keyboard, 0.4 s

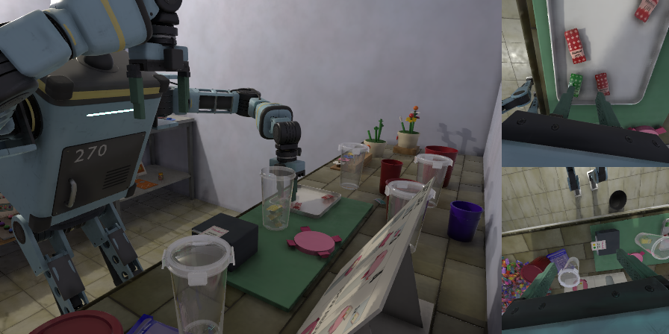R -173 83 653, 0 100 -1, 50 0 87, 110. L 125 399 989, 5 100 -5, 71 -7 -70, 40. Base. Camera 450, 1 29 96, 100 -2 0

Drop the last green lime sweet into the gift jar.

L> a10 r3 w11 i2 j2
